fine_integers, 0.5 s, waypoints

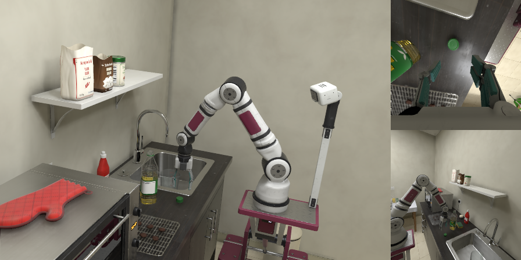R 197 -435 109, 0 0 -100, -26 97 0, 66. Camera 1806 56 953, -92 -25 -31, -29 95 8
19657,-43491,10909,-4069,31140,62,6646

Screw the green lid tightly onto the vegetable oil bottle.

17276,-45271,8509,-4202,31168,18,6645
